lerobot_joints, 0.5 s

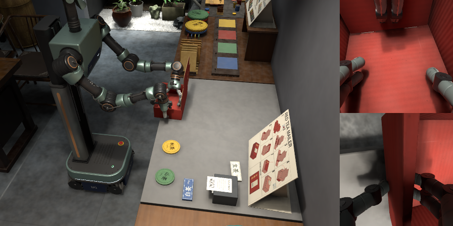R joints 29 -9 85 7 -106 -82, 574 -114 830, 12 27 -96, 0 96 27, 21, tips 0 -17 142, 12 21 144, -12 21 144. L joints 36 -7 59 41 -97 -4, 576 9 821, -9 -72 -69, -98 19 -7, 90, tips 0 52 145, 12 -52 146, -12 -57 146. Torso joints 667. Base. Camera 795 -1454 2054, -11 74 -67, 99 14 -1
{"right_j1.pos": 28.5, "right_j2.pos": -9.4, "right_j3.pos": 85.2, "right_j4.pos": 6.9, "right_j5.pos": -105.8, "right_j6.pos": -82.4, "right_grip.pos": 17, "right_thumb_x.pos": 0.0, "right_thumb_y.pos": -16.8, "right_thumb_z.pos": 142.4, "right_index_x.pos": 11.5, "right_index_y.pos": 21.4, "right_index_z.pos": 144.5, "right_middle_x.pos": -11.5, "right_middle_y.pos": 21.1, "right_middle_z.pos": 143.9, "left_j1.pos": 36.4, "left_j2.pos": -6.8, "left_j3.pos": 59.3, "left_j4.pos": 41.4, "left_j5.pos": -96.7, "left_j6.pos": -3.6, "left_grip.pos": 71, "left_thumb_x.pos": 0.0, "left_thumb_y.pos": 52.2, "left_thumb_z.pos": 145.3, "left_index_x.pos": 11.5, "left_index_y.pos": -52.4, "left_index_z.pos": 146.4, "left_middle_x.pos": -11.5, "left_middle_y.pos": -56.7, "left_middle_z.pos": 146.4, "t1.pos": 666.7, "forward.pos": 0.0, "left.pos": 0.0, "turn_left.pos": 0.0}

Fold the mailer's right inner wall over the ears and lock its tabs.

{"right_j1.pos": 29.2, "right_j2.pos": -10.2, "right_j3.pos": 84.1, "right_j4.pos": 5.3, "right_j5.pos": -105.2, "right_j6.pos": -82.8, "right_grip.pos": 22, "right_thumb_x.pos": 0.0, "right_thumb_y.pos": -18.6, "right_thumb_z.pos": 144.8, "right_index_x.pos": 11.5, "right_index_y.pos": 24.7, "right_index_z.pos": 146.5, "right_middle_x.pos": -11.5, "right_middle_y.pos": 29.9, "right_middle_z.pos": 146.2, "left_j1.pos": 36.2, "left_j2.pos": -6.8, "left_j3.pos": 57.1, "left_j4.pos": 40.7, "left_j5.pos": -95.1, "left_j6.pos": -5.7, "left_grip.pos": 59, "left_thumb_x.pos": 0.0, "left_thumb_y.pos": 49.7, "left_thumb_z.pos": 146.3, "left_index_x.pos": 11.5, "left_index_y.pos": -52.8, "left_index_z.pos": 146.4, "left_middle_x.pos": -11.5, "left_middle_y.pos": -51.4, "left_middle_z.pos": 147.4, "t1.pos": 665.5, "forward.pos": 0.2, "left.pos": 0.1, "turn_left.pos": 0.0}
